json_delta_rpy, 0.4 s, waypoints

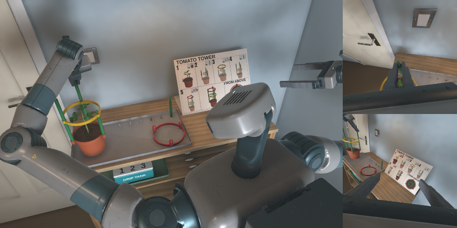R 356 -479 343, 86 34 -37, 39 -92 8, 128. L 783 302 332, 62 5 -78, 9 -100 0, 12. Base. Camera -229 316 881, 71 -32 -63, -44 -89 -5

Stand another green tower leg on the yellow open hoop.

{"right": {"position": {"x": 0.4, "y": 0.3, "z": -0.4}, "rotation": {"roll": 0.0, "pitch": -0.1, "yaw": 0.0}}, "left": {"position": {"x": 0.0, "y": 0.0, "z": -12.0}, "rotation": {"roll": -0.3, "pitch": -0.7, "yaw": -0.5}, "grip": 0.00}, "base": {"forward": -0.1, "left": 0.0, "turn_left": 0.0}}
